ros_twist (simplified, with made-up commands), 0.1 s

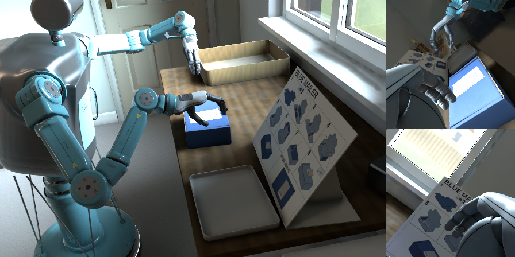R 600 -210 920, 57 14 -81, 82 0 57, 50, tips 15 14 124, 22 79 125, 4 79 125. L 567 190 922, 4 -26 -97, -16 95 -26, 50, tips 15 -14 124, 21 -79 125, 4 -79 126. Base. Camera 519 -1191 1457, 1 86 -50, 99 -7 -10

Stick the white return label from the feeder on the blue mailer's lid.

finished: true
